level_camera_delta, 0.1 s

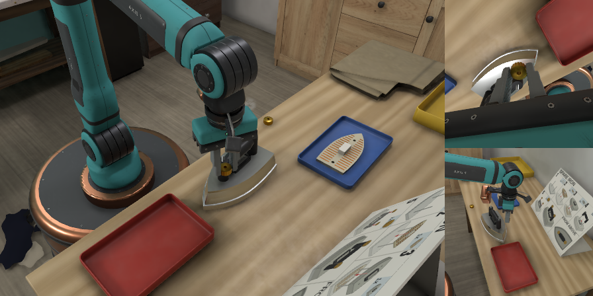R 1 538 534, 0 100 1, -93 0 -38, 25. Camera 668, -1 68 74, 100 1 0

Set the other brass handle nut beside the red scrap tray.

R504533435499534500488
